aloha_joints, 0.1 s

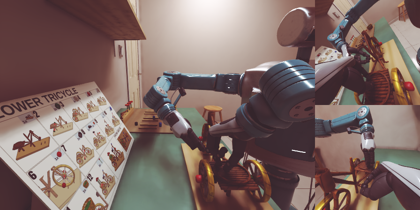R joints 115 58 -104 91 145 -55 -15, 538 -179 881, -45 50 -74, 74 67 0, 3, tips 15 34 124, 16 59 125, 7 44 63. L joints 110 -7 -80 38 117 -80 -63, 593 -92 890, 0 0 -100, 29 96 0, 0, tips 16 -38 124, 16 -58 124, 6 -43 74. Torso joints 137. Base. Camera 923 10 1121, -69 -67 -25, -69 72 -1
[1.918, -0.114, -1.401, 0.671, 2.037, -1.396, -1.094, 0.00, 0.016, -0.038, 0.124, 0.016, -0.058, 0.124, 0.006, -0.043, 0.074, 2.005, 1.009, -1.814, 1.592, 2.525, -0.956, -0.264, 0.03, 0.015, 0.034, 0.124, 0.016, 0.059, 0.125, 0.007, 0.044, 0.063, 0.137, 0.000, 0.000, 0.000]

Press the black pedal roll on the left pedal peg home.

[1.894, -0.125, -1.409, 0.651, 2.030, -1.385, -1.116, 0.14, 0.014, -0.029, 0.126, 0.013, -0.070, 0.128, 0.006, -0.044, 0.074, 2.003, 1.002, -1.811, 1.577, 2.530, -0.964, -0.269, 0.00, 0.017, 0.045, 0.120, 0.018, 0.050, 0.122, 0.007, 0.045, 0.063, 0.136, 0.000, 0.000, 0.000]
